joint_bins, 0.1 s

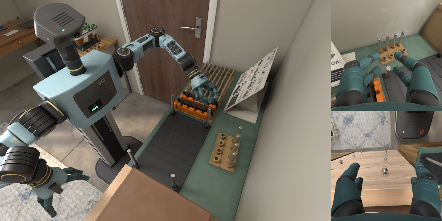R joints 135 96 -109 135 -74 111 133, 301 -341 255, 0 0 -100, 0 100 0, 112, tips 19 -66 131, 19 66 131, -19 66 131, -19 -66 131. L joints 75 92 -77 125 69 -35 116, 531 314 229, 78 -26 -58, -30 -95 2, 29, tips 19 23 131, 19 -22 131, -19 -22 131, -19 22 131. Torso joints 619. Base. Camera 707 -274 835, -41 52 -75, 83 55 -7

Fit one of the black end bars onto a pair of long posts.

128 128 128 128 128 128 128 255 128 128 128 128 128 128 128 128 128 128 128 128 129 126 131 125 135 112 127 64 128 128 128 128 128 128 128 128 128 128 128 128 128 128 128 128
